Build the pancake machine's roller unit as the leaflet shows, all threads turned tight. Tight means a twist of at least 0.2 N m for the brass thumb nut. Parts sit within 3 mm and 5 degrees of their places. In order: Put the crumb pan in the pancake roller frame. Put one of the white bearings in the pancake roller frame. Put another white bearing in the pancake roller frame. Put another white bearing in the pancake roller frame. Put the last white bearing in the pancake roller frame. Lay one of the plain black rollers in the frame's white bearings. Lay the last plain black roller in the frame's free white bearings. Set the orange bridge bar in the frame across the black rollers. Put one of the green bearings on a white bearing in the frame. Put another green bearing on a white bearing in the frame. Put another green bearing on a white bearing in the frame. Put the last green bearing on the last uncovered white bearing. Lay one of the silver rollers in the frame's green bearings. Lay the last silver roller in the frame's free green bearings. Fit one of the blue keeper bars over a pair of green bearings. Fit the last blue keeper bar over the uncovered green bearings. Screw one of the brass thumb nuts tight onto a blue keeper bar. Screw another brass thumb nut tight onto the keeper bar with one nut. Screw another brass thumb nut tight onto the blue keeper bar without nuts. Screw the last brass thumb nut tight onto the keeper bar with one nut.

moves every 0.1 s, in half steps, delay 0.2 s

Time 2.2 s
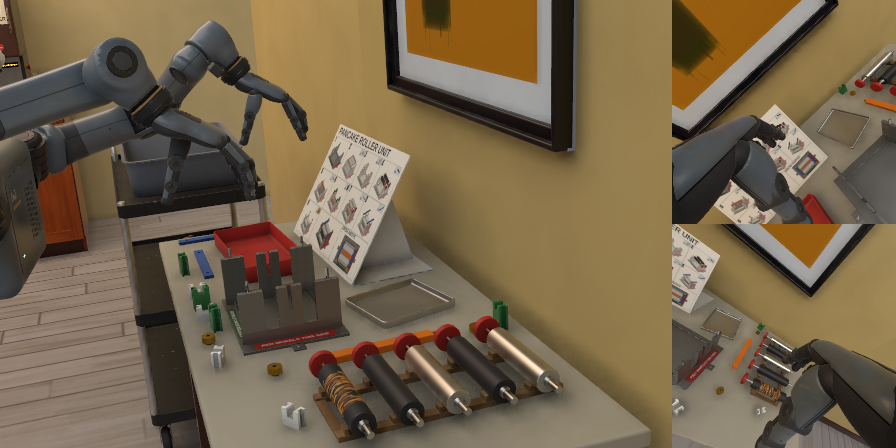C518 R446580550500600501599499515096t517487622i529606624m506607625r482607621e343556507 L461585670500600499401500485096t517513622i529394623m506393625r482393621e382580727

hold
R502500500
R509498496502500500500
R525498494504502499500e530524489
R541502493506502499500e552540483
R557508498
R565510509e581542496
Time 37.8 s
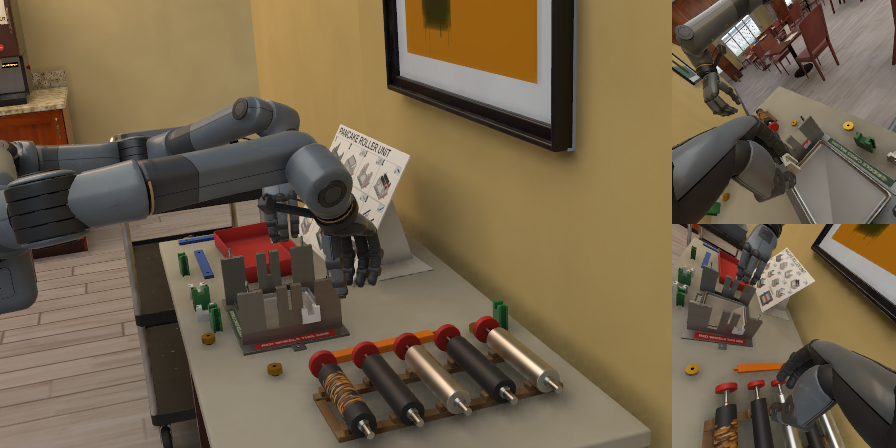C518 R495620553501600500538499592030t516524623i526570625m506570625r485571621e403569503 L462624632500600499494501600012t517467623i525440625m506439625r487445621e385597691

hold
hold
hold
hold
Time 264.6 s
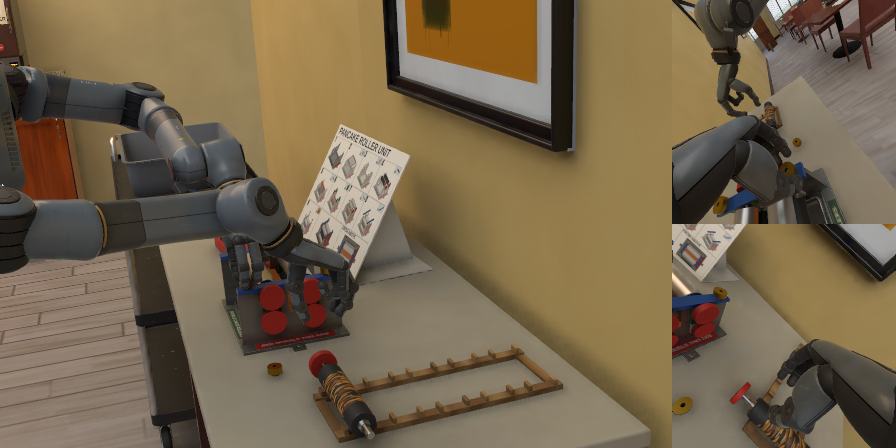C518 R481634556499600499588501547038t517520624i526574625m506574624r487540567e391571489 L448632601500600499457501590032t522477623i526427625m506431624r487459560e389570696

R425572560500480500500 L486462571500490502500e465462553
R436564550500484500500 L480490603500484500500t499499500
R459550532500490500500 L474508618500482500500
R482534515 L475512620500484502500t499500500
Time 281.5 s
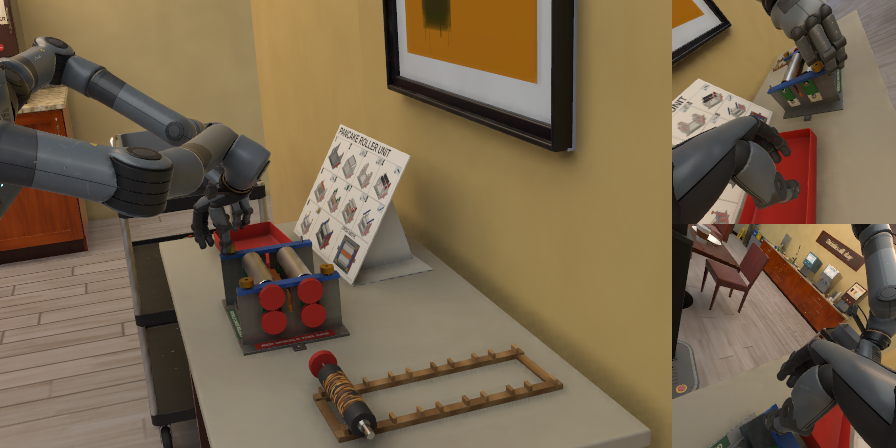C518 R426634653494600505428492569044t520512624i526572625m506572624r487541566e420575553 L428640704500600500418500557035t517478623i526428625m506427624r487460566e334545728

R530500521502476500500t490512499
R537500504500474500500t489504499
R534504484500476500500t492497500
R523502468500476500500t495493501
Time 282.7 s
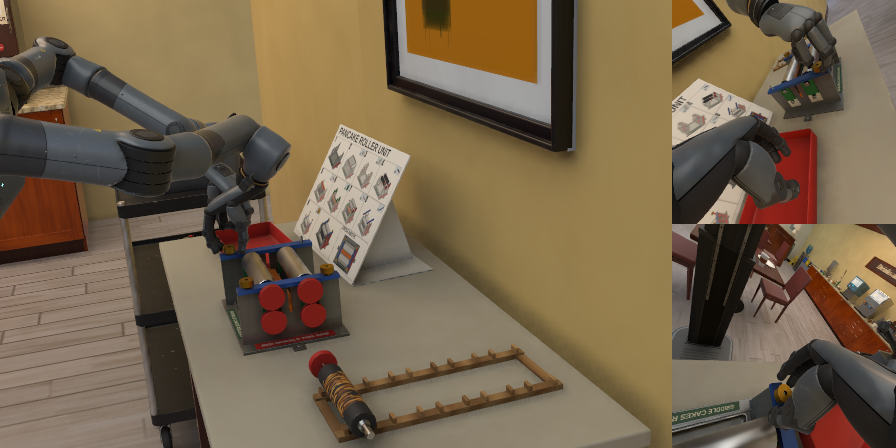C518 R435635649500600500409500541037t516519624i526572625m506572624r487541566e419571566 L428640704500600500418500557035t517478623i526428625m506427624r487460566e335546728

hold
Rt500501500
R500500498
Rt500503500i500495499m500497500
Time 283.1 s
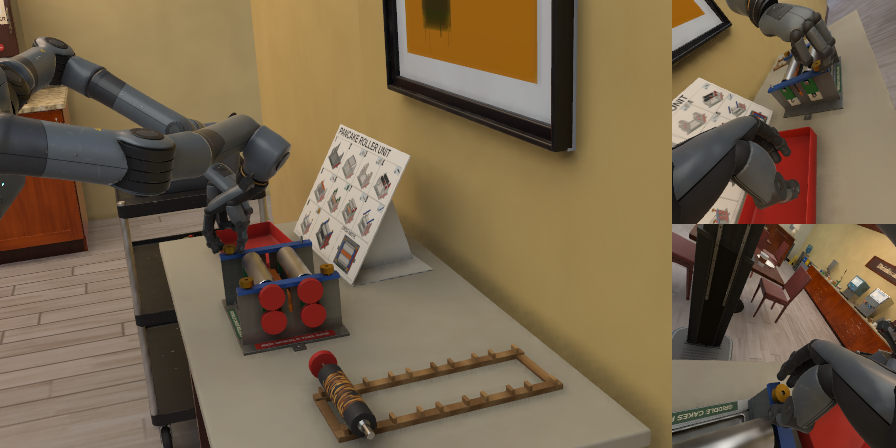C518 R435635650500600500409500541035t517521624i526572625m506572624r487541566e419571566 L428640705500600499418500557035t517478623i526428625m506427624r487460566e334545728

R498500500t500508500i499490499m500492500
R496500501t500512500i499488500m500488500
Rt500508500i500496500m500492500
Rt501508498i500499499m500499499r500500499
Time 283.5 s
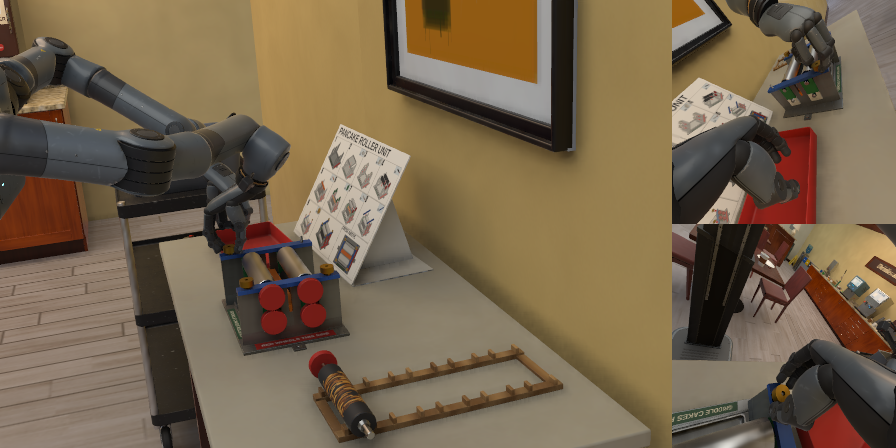C518 R434635650500600500409500541024t517526624i525565624m506567625r487541566e419571566 L428640705500600499418500557035t517478623i526428625m506427624r487460566e334545728

Rt503524491i499492496m500493495r500500497
Rt505537482i499485493m500486491
Rt505537481i499484493m500484491r500500497
R494498501500502500500t505539481i498481493m500481491r500500497
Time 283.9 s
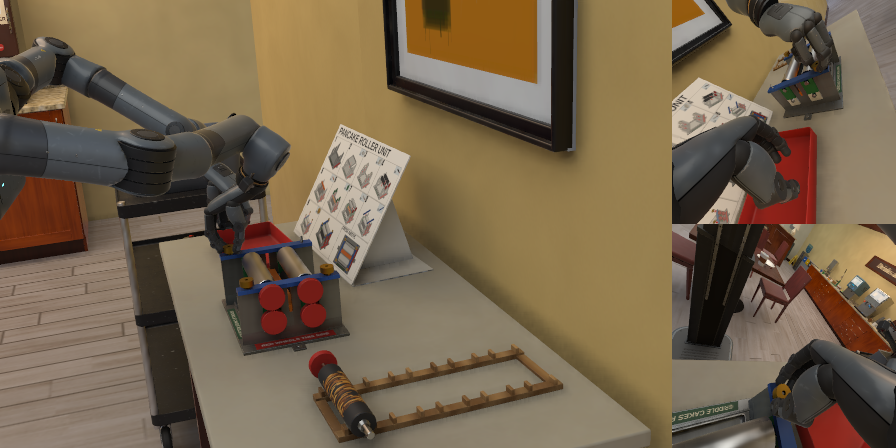C518 R435635649500600500409500541016t517530623i525562623m506564624r487541565e419571566 L428640705500600500418500557035t517478623i526428625m506427624r487460566e334545728

R494498503500518500500r500500497
R494498503500538500500r500500497
R496498503500552500500r500500497
R497498505502558500500
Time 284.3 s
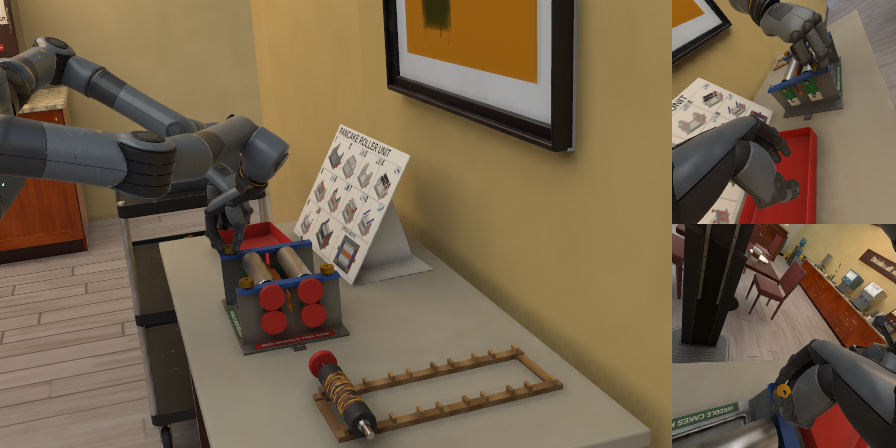C518 R435635649500600499413501549015t515530623i525560623m506563623r487541561e419572564 L428640705500600499418500557035t517478623i526428625m506427624r487460566e334545728

R497498505502560500500t510539481i499484493r500501498e507496438
R499498504502562500500
R499498504500562500500
R499498504500560498500t510536483i499486494m500483492r500501499
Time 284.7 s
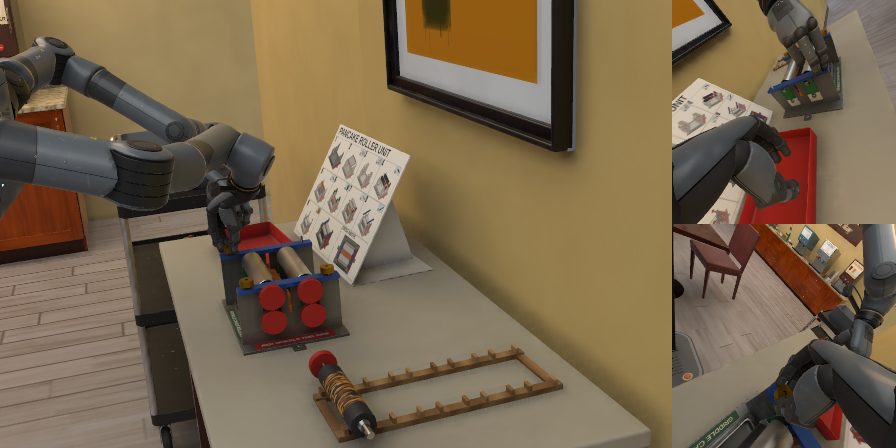C518 R434635649500600499442501582015t513530623i525560623m506563623r487541558e421572551 L428640705500600500418500557035t517478623i526428625m506427624r487460566e334545728

R499498504500554498500t511539480i499483493m500481491
R499498504502546500500r500501499
R498498502502526500500
hold
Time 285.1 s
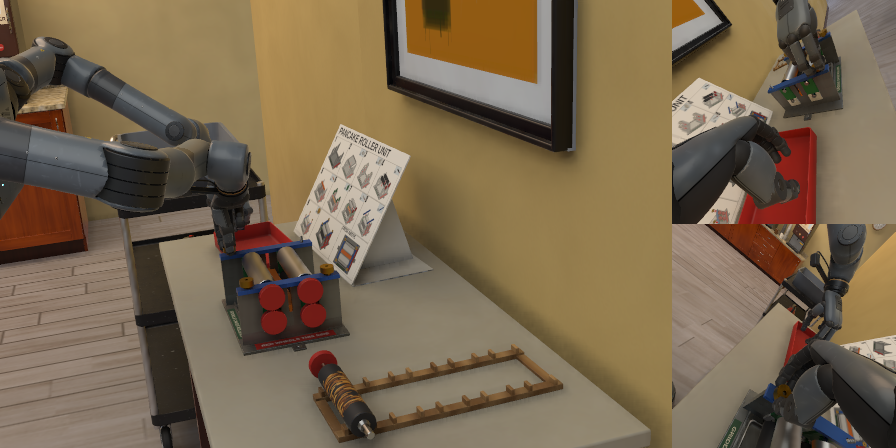C518 R434635650500600499482501598015t514530623i525560623m506563623r486542557e421571542 L428640705500600500418500557035t517478623i526428625m506427624r487460566e334545728

R498498502500502500500
hold
hold
Rt508531487i499487495m500485494
